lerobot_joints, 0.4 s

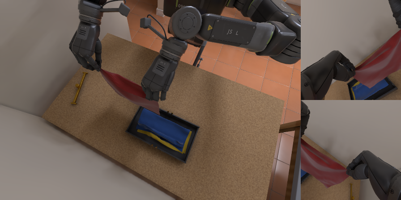R joints 97 41 -68 98 61 -84 49, 570 -174 350, 18 2 -98, 98 7 18, 0, tips 15 39 125, 21 51 126, 4 48 126, -12 47 122, -28 49 109. L joints 108 24 -88 93 62 -77 66, 572 37 332, 19 -1 -98, -98 10 -19, 0, tips 15 -36 125, 21 -50 126, 5 -49 125, -13 -47 122, -28 -49 109. Torso joints 308. Base. Camera 734 130 759, -31 -18 -93, -44 90 -3
{"right_j1.pos": 96.7, "right_j2.pos": 41.3, "right_j3.pos": -68.2, "right_j4.pos": 98.4, "right_j5.pos": 60.6, "right_j6.pos": -84.0, "right_j7.pos": 49.0, "right_grip.pos": 0, "right_thumb_x.pos": 15.3, "right_thumb_y.pos": 38.9, "right_thumb_z.pos": 125.3, "right_index_x.pos": 20.7, "right_index_y.pos": 51.0, "right_index_z.pos": 125.8, "right_middle_x.pos": 3.7, "right_middle_y.pos": 48.1, "right_middle_z.pos": 126.0, "right_ring_x.pos": -12.2, "right_ring_y.pos": 47.2, "right_ring_z.pos": 122.1, "right_little_x.pos": -27.9, "right_little_y.pos": 48.6, "right_little_z.pos": 109.1, "left_j1.pos": 108.0, "left_j2.pos": 24.4, "left_j3.pos": -87.5, "left_j4.pos": 93.0, "left_j5.pos": 62.0, "left_j6.pos": -77.1, "left_j7.pos": 65.8, "left_grip.pos": 0, "left_thumb_x.pos": 14.6, "left_thumb_y.pos": -36.5, "left_thumb_z.pos": 124.7, "left_index_x.pos": 21.0, "left_index_y.pos": -50.2, "left_index_z.pos": 125.6, "left_middle_x.pos": 4.6, "left_middle_y.pos": -49.0, "left_middle_z.pos": 125.3, "left_ring_x.pos": -12.8, "left_ring_y.pos": -47.1, "left_ring_z.pos": 121.9, "left_little_x.pos": -28.0, "left_little_y.pos": -48.8, "left_little_z.pos": 109.1, "t1.pos": 308.4, "forward.pos": 0.0, "left.pos": 0.0, "turn_left.pos": 0.0}

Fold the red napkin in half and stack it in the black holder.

{"right_j1.pos": 96.2, "right_j2.pos": 25.3, "right_j3.pos": -70.9, "right_j4.pos": 84.8, "right_j5.pos": 49.6, "right_j6.pos": -78.6, "right_j7.pos": 52.4, "right_grip.pos": 0, "right_thumb_x.pos": 16.6, "right_thumb_y.pos": 57.3, "right_thumb_z.pos": 118.7, "right_index_x.pos": 19.9, "right_index_y.pos": 41.0, "right_index_z.pos": 122.2, "right_middle_x.pos": 4.3, "right_middle_y.pos": 43.0, "right_middle_z.pos": 123.5, "right_ring_x.pos": -12.2, "right_ring_y.pos": 47.2, "right_ring_z.pos": 122.1, "right_little_x.pos": -27.8, "right_little_y.pos": 48.6, "right_little_z.pos": 109.1, "left_j1.pos": 104.3, "left_j2.pos": 34.1, "left_j3.pos": -86.6, "left_j4.pos": 88.5, "left_j5.pos": 57.7, "left_j6.pos": -66.9, "left_j7.pos": 55.3, "left_grip.pos": 0, "left_thumb_x.pos": 16.6, "left_thumb_y.pos": -53.0, "left_thumb_z.pos": 119.0, "left_index_x.pos": 20.2, "left_index_y.pos": -41.3, "left_index_z.pos": 121.8, "left_middle_x.pos": 4.7, "left_middle_y.pos": -45.2, "left_middle_z.pos": 123.4, "left_ring_x.pos": -12.7, "left_ring_y.pos": -47.4, "left_ring_z.pos": 121.9, "left_little_x.pos": -27.9, "left_little_y.pos": -49.6, "left_little_z.pos": 109.0, "t1.pos": 308.3, "forward.pos": 0.0, "left.pos": 0.1, "turn_left.pos": 0.0}
